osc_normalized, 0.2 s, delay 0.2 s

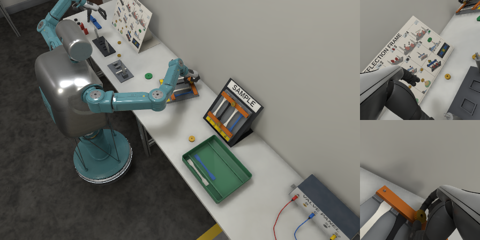R 684 -267 31, -1 0 -100, 92 -38 -1, 11, tips 17 28 107, 18 63 107, 7 45 63. L 428 503 172, 0 0 -100, -94 33 0, 96, tips 15 12 123, 21 -106 124, 4 -106 125. Base. Camera -34 -1134 1281, 32 45 -83, 81 -59 0

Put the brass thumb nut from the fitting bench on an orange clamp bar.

[-0.003, 0.002, 0.001, 0.002, -0.002, -0.438, 0.84, -0.003, -0.024, 0.014, -0.005, 0.033, 0.017, 0.000, 0.000, 0.000, 0.000, 0.000, 0.000, 0.000, 0.000, 0.000, -1.00, 0.000, 0.000, 0.000, 0.000, 0.000, 0.000, 0.000, 0.000, 0.000, 0.000, 0.000, 0.000]
